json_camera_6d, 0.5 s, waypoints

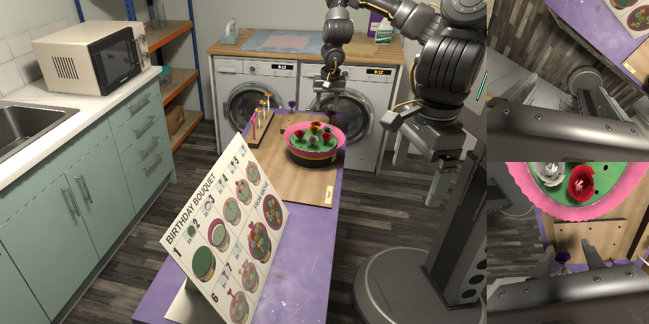R 316 -211 1334, 5 76 64, -99 -3 11, 51. L 308 28 627, 4 82 57, -11 -56 82, 110. Camera 739, -4 -82 -57
{"right": {"position": [0.316, -0.211, 1.334], "rotation": [-0.103, 0.645, -0.757, -0.994, -0.032, 0.108], "gripper": 0.051}, "left": {"position": [0.308, 0.028, 0.627], "rotation": [-0.994, 0.093, -0.065, -0.106, -0.561, 0.821], "gripper": 0.110}}

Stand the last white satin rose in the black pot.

{"right": {"position": [0.369, -0.259, 1.446], "rotation": [-0.016, 0.647, -0.763, -0.999, 0.023, 0.041], "gripper": 0.051}, "left": {"position": [0.308, 0.028, 0.627], "rotation": [-0.994, 0.093, -0.065, -0.106, -0.560, 0.822], "gripper": 0.110}}
